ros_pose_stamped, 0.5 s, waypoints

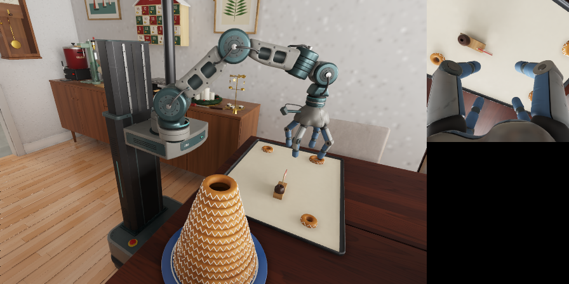R 607 118 146, 0 0 -100, 29 96 0, 100, tips 0 -59 157, 59 0 158, 0 59 158, -59 0 158. Base. Camera 684 -660 478, -46 78 -41, 85 52 4
pose: {position: {x: 0.6069, y: 0.1182, z: 0.1456}, orientation: {x: -0.144, y: -0.990, z: 0.001, w: 0.002}}
gripper: {position: 0.0998}
thumb: {thumb_x: 0.0000, thumb_y: -0.0594, thumb_z: 0.1574}
index: {index_x: 0.0591, index_y: 0.0000, index_z: 0.1576}
middle: {middle_x: 0.0000, middle_y: 0.0594, middle_z: 0.1575}
ring: {ring_x: -0.0591, ring_y: 0.0000, ring_z: 0.1576}
base: {forward: 0.0000, left: 0.0000, turn_left: 0.000}

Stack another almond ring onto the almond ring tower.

pose: {position: {x: 0.6431, y: 0.2971, z: 0.0738}, orientation: {x: -0.144, y: -0.990, z: -0.001, w: 0.000}}
gripper: {position: 0.1004}
thumb: {thumb_x: 0.0000, thumb_y: -0.0596, thumb_z: 0.1575}
index: {index_x: 0.0598, index_y: 0.0000, index_z: 0.1576}
middle: {middle_x: 0.0000, middle_y: 0.0601, middle_z: 0.1576}
ring: {ring_x: -0.0598, ring_y: 0.0000, ring_z: 0.1576}
base: {forward: 0.0001, left: 0.0000, turn_left: 0.000}
